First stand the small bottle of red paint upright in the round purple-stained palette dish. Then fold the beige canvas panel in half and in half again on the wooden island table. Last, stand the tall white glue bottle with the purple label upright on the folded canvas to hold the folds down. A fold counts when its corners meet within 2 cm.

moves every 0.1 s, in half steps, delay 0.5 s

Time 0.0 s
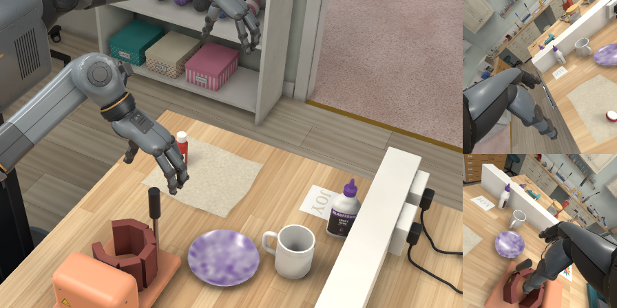C541 R473710476499600500590501456096t517487622i529606624m506607625r482607621e380703448 L508699579500600500410500544096t517513622i529394623m506393625r482393621e456702659

hold
R502502514500502500500t500506502i499494501m500494500r501494500
R504504535500504500500t500511502i499489501m500488500r501488500
R506508560500506500500t500511501i499489501m500488500r501488500
R508510581500508500500t500512500i499488500m500488500r501489500
R509512594500510500500t500510500i499488500m500488500r501488500e549486525
R510512600500512500500t500504500i500499500m500498500r501494500e549458523
R508514601500512500500t500509500i500496500m500497500r501494500e549438525
R508514601500510500500t500503500m500497500r500498500e549430529
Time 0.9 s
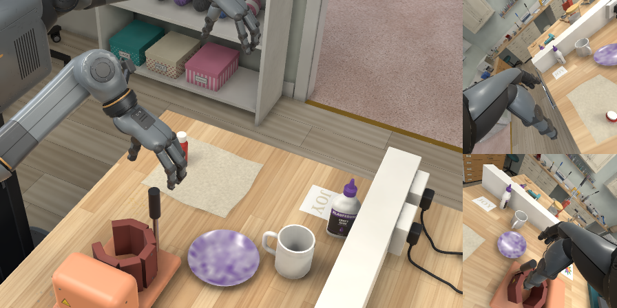C541 R474711483500600501588501453083t517497624i528596625m506597625r483596621e384704450 L508699579500600500410500544096t517513622i529394623m506393625r482393621e456702659

R509514598500510500500t500504500m500495500r500498500e550432537
R511512598502512499500t500504500i500498500m500498500r500499500e551428548
R509518598502512499500t500515499i499493500m500497500e553442558
R509524598500510500500t500503500i500498500m500499500e551454565
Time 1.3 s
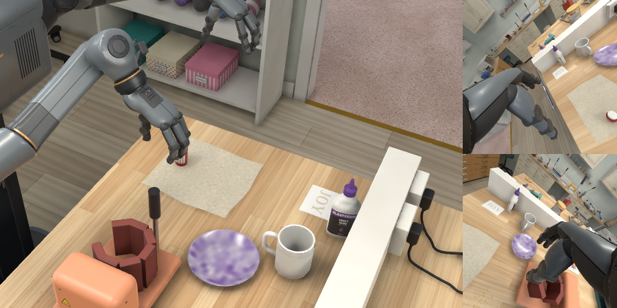C541 R476713504500600500584500446067t517506624i527589625m506589625r484587621e395696456 L508699579500600500410500544096t517513622i529394623m506393625r482393621e456702659

R509534594500510500500t500496500i500501500e550476568
R509546588502508499500t500492500i500503500e544484568
R507558579502504499500e538494564
R506566571e533512558
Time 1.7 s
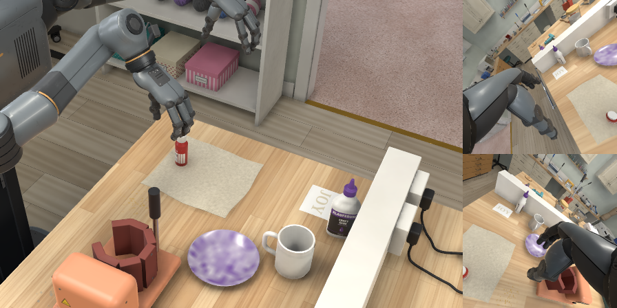C541 R478717525500600500579500439055t517513624i527583625m506585625r484585621e406682466 L508699579500600500410500544096t517513622i529394623m506393625r482393621e456702659

R504572561e528526551
R505574552
R504564542
R503546529
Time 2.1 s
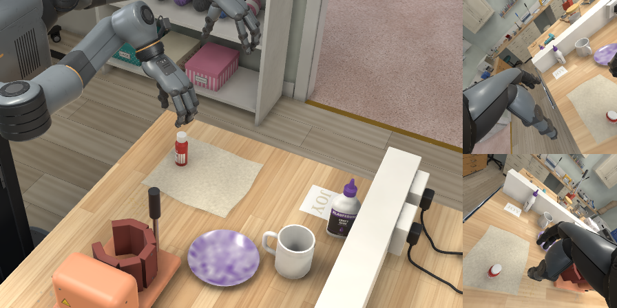C541 R480727545499600500575500434057t517510624i527584625m506584625r484584621e416678481 L508699579500600500410500544096t517513622i529394623m506393625r482393621e456702659

R501528517
hold
hold
hold
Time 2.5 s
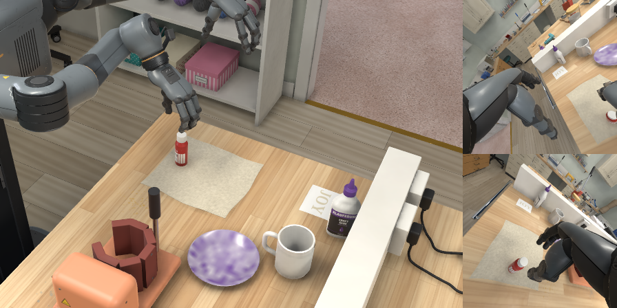C541 R481742557500600500575500434058t517510624i527584625m506584625r484584621e421684492 L508699579500600500410500544096t517513622i529394623m506393625r482393621e456702659

hold
R501520491t500504500i500497500m500497500r500497500
R503542486t500506500i500495500m500495500r500495500
R504554488m500495500
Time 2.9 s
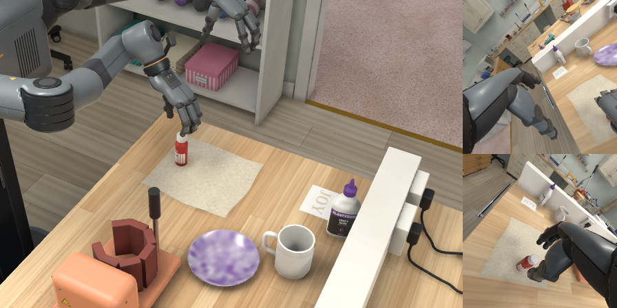C541 R481745559500600500575500434058t517510624i527584625m506584625r484584621e422686494 L508699579500600500410500544096t517513622i529394623m506393625r482393621e456702659

R502556495t500505500i500495500m500495500r500495500e502518504
R499552498t500504500i500495500m500495500r500495500
R498544501i499495500m500495500r500495500
R499526503t500503500i499494500m500495500r500495500
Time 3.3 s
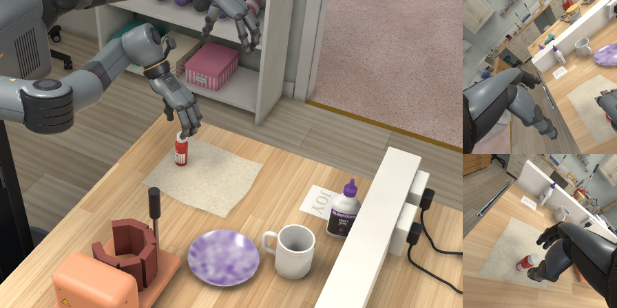C541 R482750557500600500575500434053t517512624i527581625m506582625r484582621e422688492 L508699579500600500410500544096t517513622i529394623m506393625r482393621e456702659

Rt500504500i499494500m500495500r500495500
Ri499494500m500495500r500495500
Rt500504500i499494500m500495500r500495500
Rt500504500i499494500m500495500r500494500
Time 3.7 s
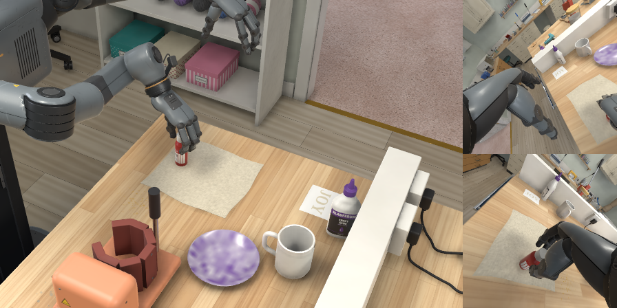C541 R482761557500600500575500434041t517518624i526575625m506576625r485576621e422693493 L508699579500600500410500544096t517513622i529394623m506393625r482393621e456702659

Rt500504500i499494500m500495500r500494500
Rt500504500i499494500m500495500r500494500
Rt499500500i500499500m500494500r501494500
Rt500504499i500497499m500499499r501494500
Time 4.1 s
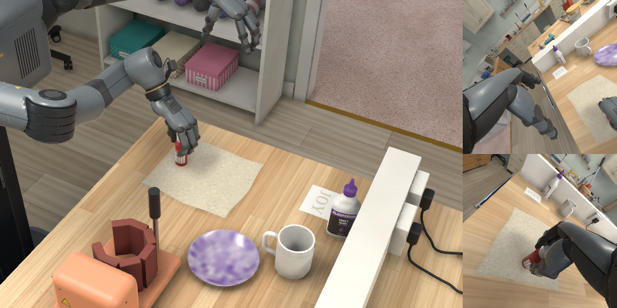C541 R482762557500600500575500434031t517521624i525568625m506570625r485570621e422693494 L508699579500600500410500544096t517513622i529394623m506393625r482393621e456702659

Rt501509498i500495498m500499499
Rt501514497i499493498
Rt501510498i500494498m500498499
Rt501510498i499493498m500496499r500498500
